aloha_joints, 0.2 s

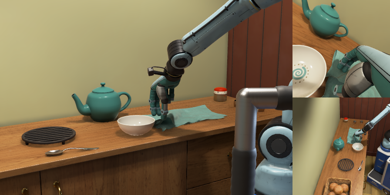R joints -62 -19 22 125 -48 32 77, 516 367 54, 0 0 -100, 93 37 0, 45, tips 18 24 148, 28 87 149, 7 87 149, -12 48 79, -26 46 71. Camera -922 397 433, 98 1 -22, 1 -100 -1
[-1.089, -0.333, 0.380, 2.176, -0.830, 0.556, 1.353, 0.39, 0.018, 0.024, 0.148, 0.028, 0.087, 0.149, 0.007, 0.087, 0.149, -0.012, 0.048, 0.079, -0.026, 0.046, 0.071]

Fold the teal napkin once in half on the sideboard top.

[-1.054, -0.356, 0.336, 2.184, -0.773, 0.600, 1.272, 0.39, 0.018, 0.024, 0.148, 0.029, 0.087, 0.149, 0.007, 0.087, 0.149, -0.012, 0.048, 0.079, -0.025, 0.046, 0.071]
